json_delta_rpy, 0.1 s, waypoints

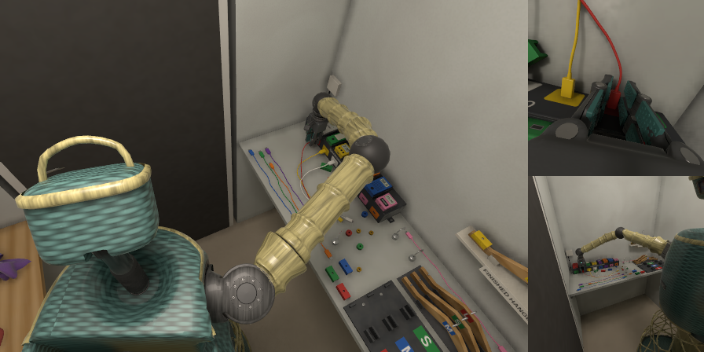R 882 -533 41, 0 0 -100, 90 44 0, 22. Base. Camera -157 -211 1180, 58 -6 -81, -2 -100 6

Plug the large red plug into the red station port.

{"arm": {"position": {"x": -0.1, "y": 0.8, "z": 7.0}, "rotation": {"roll": -0.1, "pitch": 0.2, "yaw": 0.6}, "grip": 0.30}}
